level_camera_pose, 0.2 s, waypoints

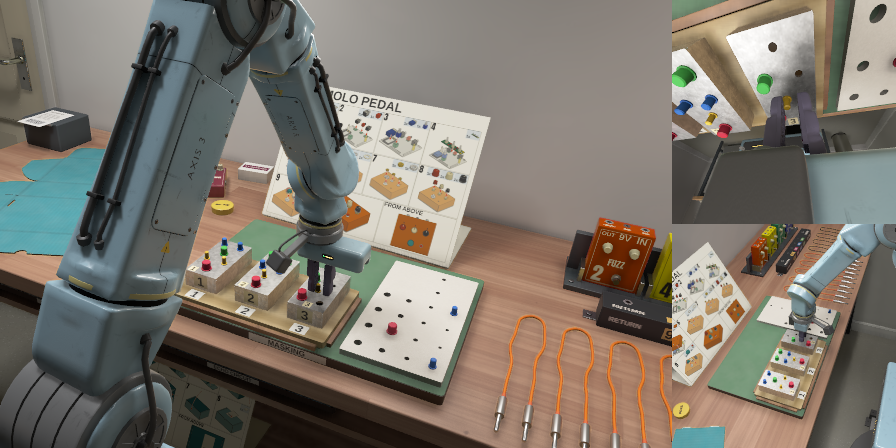R 2 503 736, 0 100 1, 92 1 -40, 14. Base. Camera 1441, 3 47 88, 100 -6 0
R501626434500600501592501460014 B500500500

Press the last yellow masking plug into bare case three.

R501625434500600501592501460020
